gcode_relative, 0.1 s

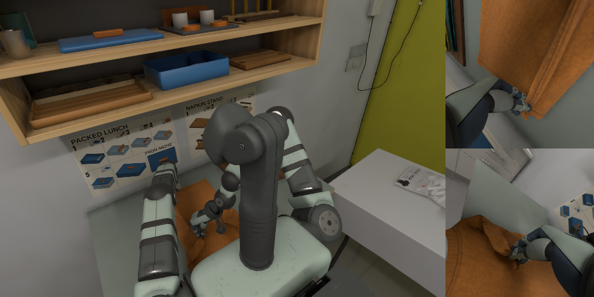R 370 -8 63, -1 -1 -100, 67 74 -1, 0, tips 13 33 106, 18 45 106, 4 43 107, -11 38 103. L 672 12 34, 42 52 -75, -8 84 54, 0, tips 14 -32 106, 21 -44 106, 5 -43 108, -10 -38 102. Base. Camera -167 189 800, 72 -42 -55, -53 -84 -6

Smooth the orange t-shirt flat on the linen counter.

T1 G91 G1 X0.4 Y-4.9 Z-5.7 A-0.4 B0.3 C-0.6 S0.0
